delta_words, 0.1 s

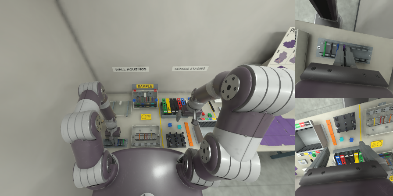R 237 591 304, 0 100 0, -100 0 0, 94. L -238 817 230, 0 90 -43, -100 -1 -2, 9. Base. Head 0 52. Camera 846, 0 78 62, 100 0 0

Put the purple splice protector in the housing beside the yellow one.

R right 0 L down 1 close 9 B500500500
